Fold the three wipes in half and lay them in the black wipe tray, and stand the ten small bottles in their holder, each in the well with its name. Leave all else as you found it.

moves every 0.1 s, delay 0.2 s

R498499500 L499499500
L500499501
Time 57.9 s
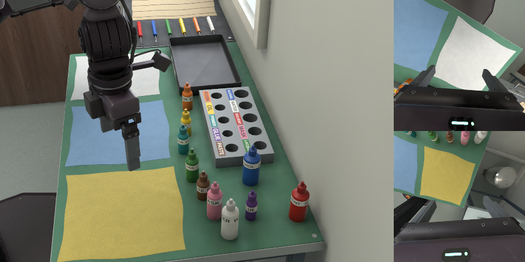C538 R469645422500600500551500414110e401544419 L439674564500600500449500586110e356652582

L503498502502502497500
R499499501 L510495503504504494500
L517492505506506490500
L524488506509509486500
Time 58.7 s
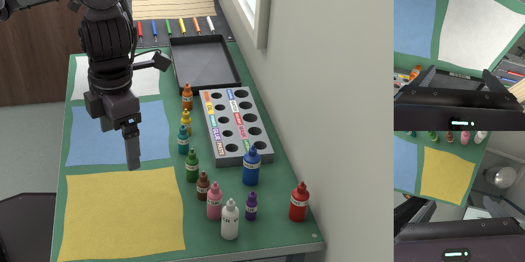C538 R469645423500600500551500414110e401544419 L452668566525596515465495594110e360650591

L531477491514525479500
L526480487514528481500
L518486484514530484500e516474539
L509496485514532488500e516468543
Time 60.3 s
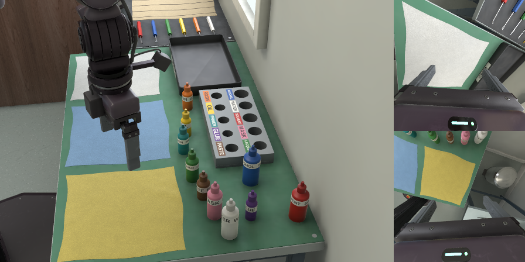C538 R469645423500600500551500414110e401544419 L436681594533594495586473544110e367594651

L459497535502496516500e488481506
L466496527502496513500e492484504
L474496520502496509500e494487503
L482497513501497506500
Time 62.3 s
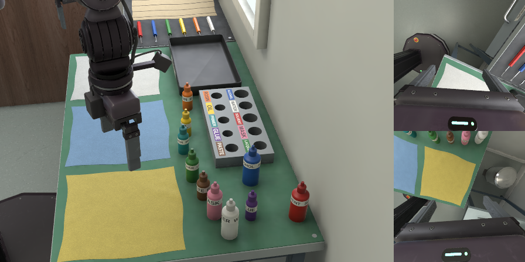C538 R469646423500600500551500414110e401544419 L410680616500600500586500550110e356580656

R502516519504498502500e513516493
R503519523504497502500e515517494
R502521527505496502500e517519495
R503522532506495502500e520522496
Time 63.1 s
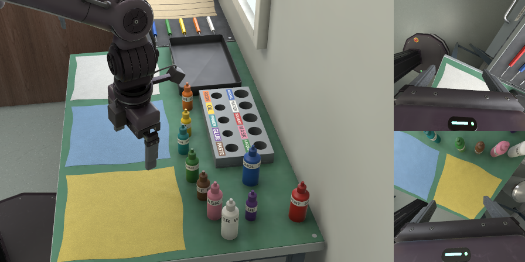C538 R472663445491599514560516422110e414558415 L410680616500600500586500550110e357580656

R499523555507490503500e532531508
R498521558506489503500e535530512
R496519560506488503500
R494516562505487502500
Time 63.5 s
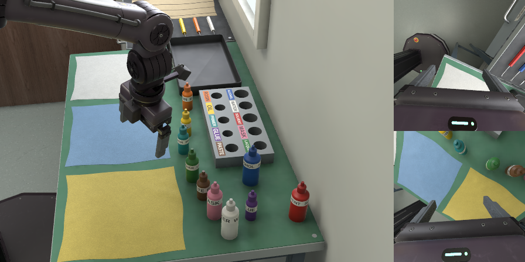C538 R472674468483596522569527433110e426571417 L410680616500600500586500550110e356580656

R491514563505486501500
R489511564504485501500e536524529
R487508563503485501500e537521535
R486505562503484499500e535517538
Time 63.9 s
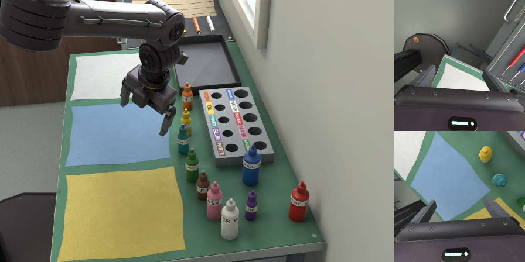C538 R469682499474593524582535454110e446586429 L410680616500600500586500550110e357579656

R482504560502483499500e533514542
R482501557502483498500e531509545
R480499553501483497500e527508547
R479498550501483496500e523505547
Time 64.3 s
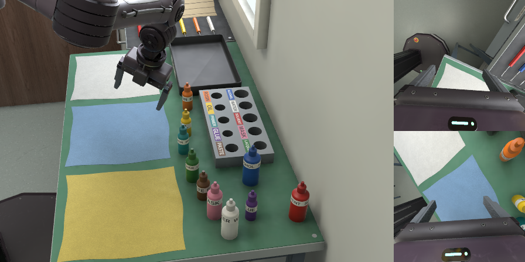C538 R462684526469593520591535477110e460591447 L410680616500600500586500550110e356579656

R479497546500484495500e520501549
R479497542500484494500e517497551
R479496538500484494500e513495549
R480496533499484493500e509495548
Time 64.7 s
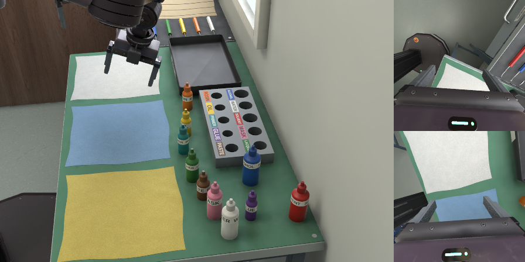C538 R454684544471595514596529498110e467593463 L410680616500600500586500551110e356580656

R481496529499485492500e506492546
R483496526499486492500e503491544
R485496523499487493500e500491541
R486497520499488493500e498490537 L499499499
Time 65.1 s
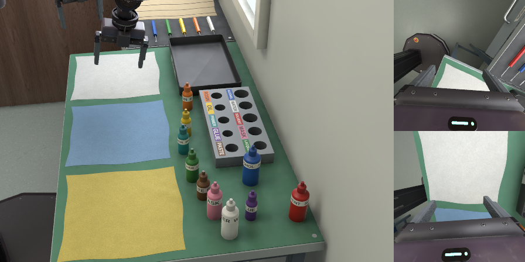C538 R445682559480598506596519521110e471590484 L410681616500600500586500550110e356580656

R487497517499489493500e496491535
R489497514499490493500e495491531
R491497511500491494500e495492525
R492498509500492494500e495492521
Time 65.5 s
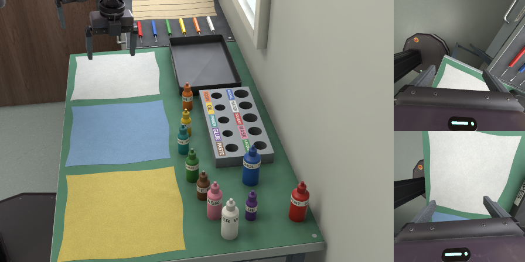C538 R439681568489599502592509538110e470586500 L410680616500600500586500550110e356579656

R493498507500494495500e494493521
R495498505499495496500e495493516
R497499503500496497500
R498499502
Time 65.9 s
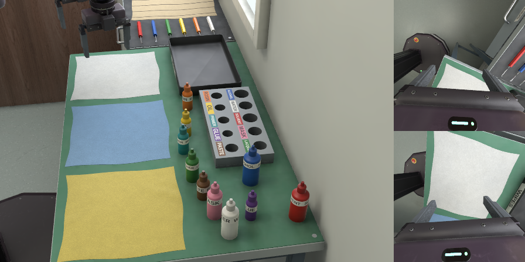C538 R436681572498600500588502548110e467582510 L410680616500600500586500550110e356579656

R499499501500499499500
R499499499
hold
hold
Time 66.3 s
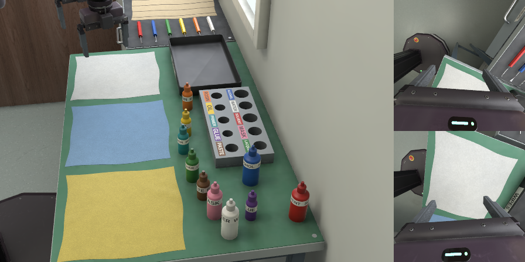C538 R436680573500600500586500551110e466581514 L410680616500600500586500550110e356580656

hold
hold
hold
R499499498
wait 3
B500502493
B500505479
B501510463
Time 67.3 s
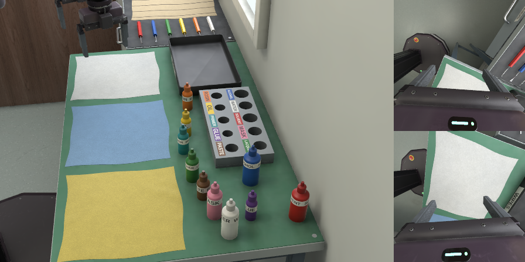C538 R435680573500600500586500551110e466581514 L410680616500600500586500550110e356580656

B501513450
B501516440
B501517434
B502517433
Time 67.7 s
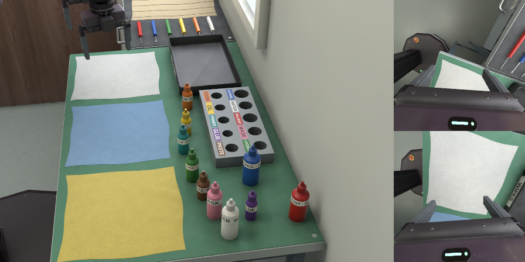C538 R438680567500600500591500542110e463581506 L417680613500600500591500541110e368580658

B502516438
B501514447
B501511459
B501507474
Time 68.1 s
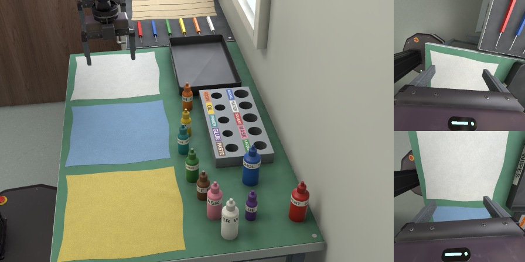C538 R442680555500600500598500521110e452581488 L432680605500600500598500520110e396580659

B500502489
hold
R499499498
hold
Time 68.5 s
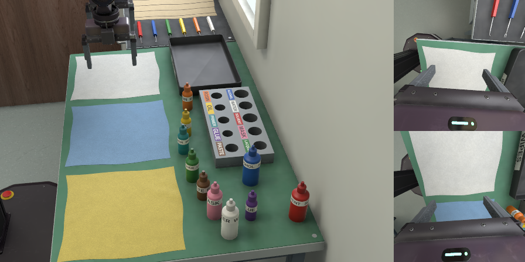C538 R443680552500600500599500514110e449581485 L436681602500600500599500514110e401580658

hold
R499501500500500500460 L499501500500500500460
R499508499500500500460 L499508500500500500460
R499516499500500500460 L499516500500500500460
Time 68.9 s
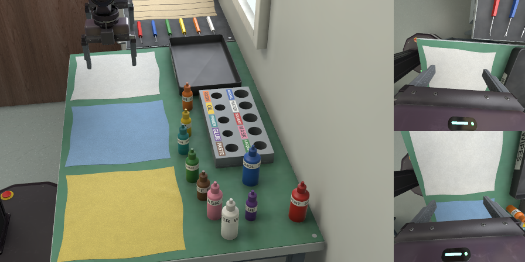C538 R443680551500600500599500514110e449581485 L436680601500600500599500514110e401580658

R499522500 L499522500
R499526500500500500460 L499525500
R500526500501500500467 L499526501500500500460
R499525500 L499525501500500499467
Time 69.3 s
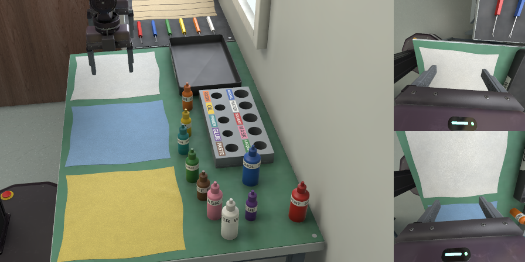C538 R443687552500600500599500514083e449585486 L436687602500600500599500514097e402583657

R499522500 L499521500
R498518500 L498517500
R499513500 L499513500
R499509499 L499509499e505503495
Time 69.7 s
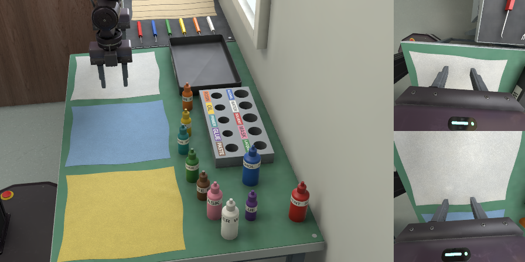C538 R443698552499600500599500514050e448591488 L435698602500600500599500514050e403588656

R499504499 L500504499
hold
hold
hold
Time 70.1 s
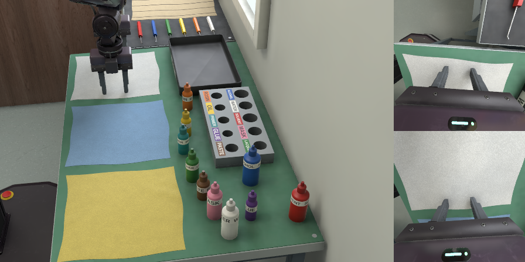C538 R443703552500600500599500514050e447594489 L436703603500600500599500514050e404590655

hold
L500499498
R500500499 L500498497
hold
L499499499
hold
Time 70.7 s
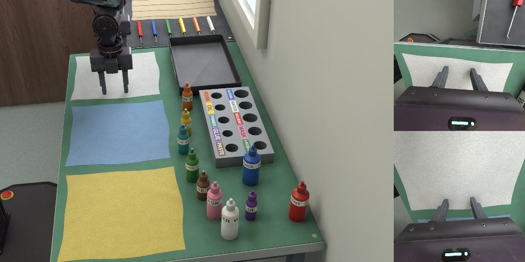C538 R443703552500600500599500514050e447594489 L436703602500600500599500514050e404590655

hold
L499500499
R499501499 L499501499
L499502499
L499502499
R499500499 L499502499
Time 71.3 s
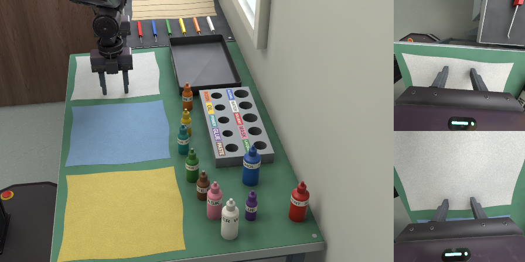C538 R443703552500600500599500514050e447594489 L436703602500600500599500514050e404590655

R499501499 L499503499
R499501499 L499503499
hold
R500501499
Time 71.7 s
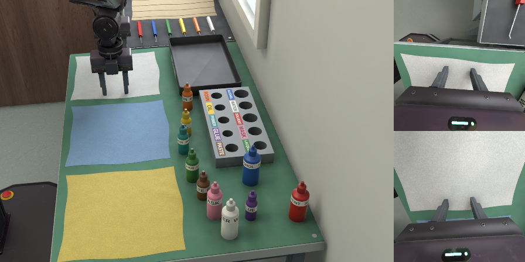C538 R443703552500600500599500514050e447595490 L436704602500600500599500514050e405591654

hold
L499502499
hold
hold
R500501499
hold
R499502499
hold
hold
R500502499500500500500 L499503499
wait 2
R500502499500500500493 L499503499500500500493
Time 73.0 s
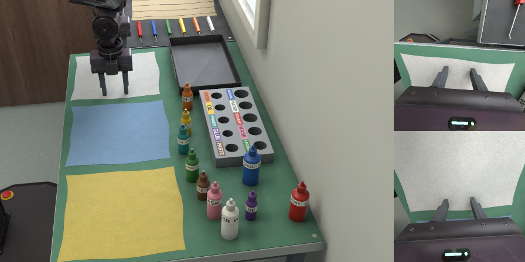C538 R443704552500600500599500514050e447595490 L436704602500600500599500514050e405591654

L499502499
hold
R500501499500500500504 L499502499500499500504
R499502499500500500493 L499502499500499500504
L499502499500500500504
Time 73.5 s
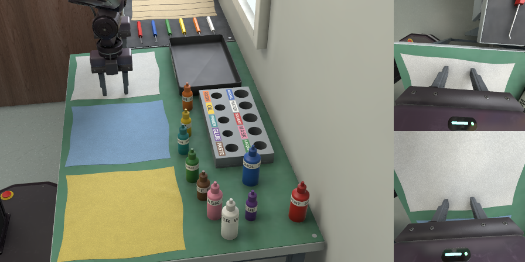C538 R443704552500600500599500514044e447595490 L436704602500600500599500514044e405591654

R499502499501500500493
R499502499501500500504
R499502499500500500500 L499503499
R500502499500500500493 L499503500500500500504
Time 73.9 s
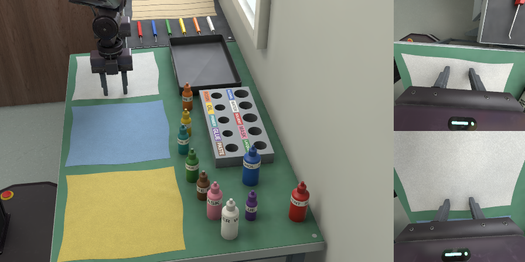C538 R443704552500600500599500514038e447595490 L436704602500600500599500514041e405591654

hold
L499502500500500500504
R500502499500500500504
R499502499500500500504 L498502500500500500504
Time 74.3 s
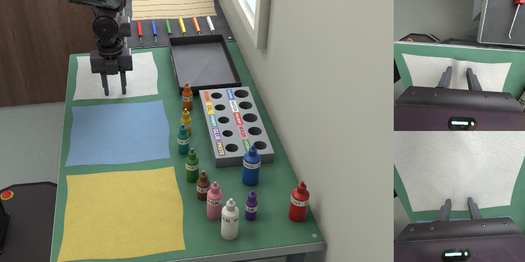C538 R443704552500600500599500515038e447595490 L436704602500600500599500514033e405591654

R499502499500500500504 L498503500
L498503500500500500504
hold
R499502499500500500504 L499502500500500500504
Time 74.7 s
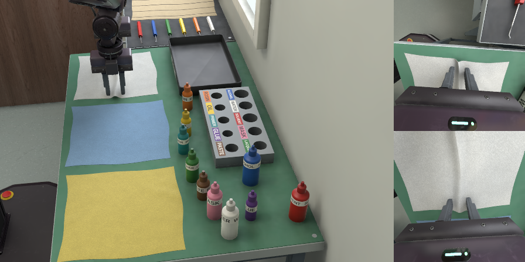C538 R443704552500600500599500515026e447595490 L436704602500600500599500514018e405591654

hold
R500503499500500500504 L499503500500500500504
hold
R499502499501500500504 L498503500500500501504
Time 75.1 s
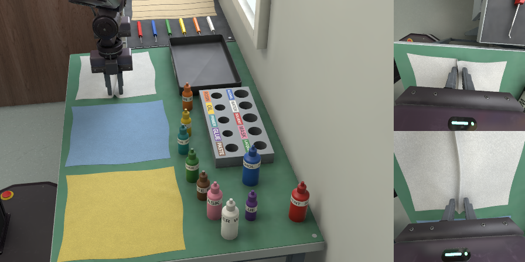C538 R443704552500600500599500515020e447595490 L436704602500600500599500514012e405591654

hold
R500502498500500500504 L499503500500500500504
R500503498
R500503499500501500504
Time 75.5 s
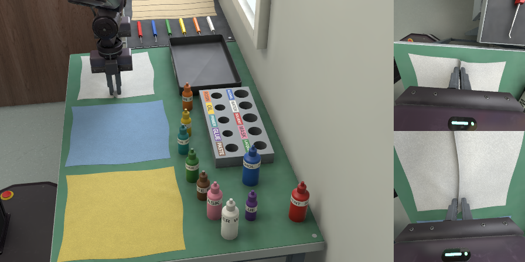C538 R443704553500600500599500515004e447595490 L436704602500600500599500514002e405591654

hold
R500502498500500500504
hold
hold
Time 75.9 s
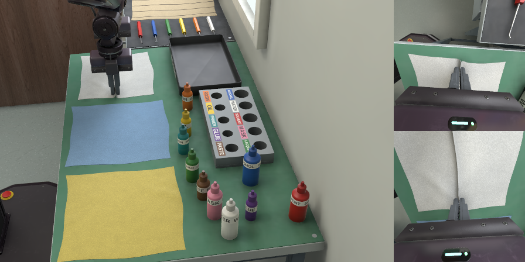C538 R443704553500600500599500514002e447595490 L436704602500600500599500514002e405591654

R500503499
hold
hold
hold
hold
R500502498
hold
hold
R500503498
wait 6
R500502498
hold
hold
R500498498 L499499500
R500494498 L498495500
R499489499 L498489500500499500500
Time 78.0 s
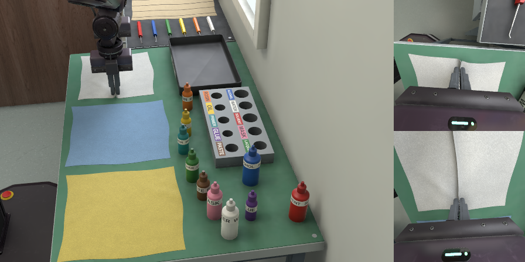C538 R443704552500600500599500514002e447595490 L436704602500600500599500514002e405591654

R498485498 L498485500
R499482498 L498482500
R499481498 L499480501
R500480498 L499479501
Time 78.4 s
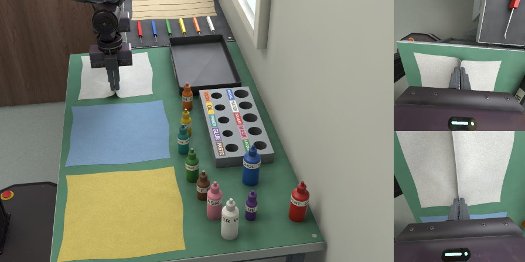C538 R443699552500600500599500514002e448593489 L435699602500600500599500515002e404589655

R500478498 L499479501
R500478498500500499500 L499478500
R500478498500500498500 L499478500501500499500
R500478498500500497500e501486501 L500478500501500497500
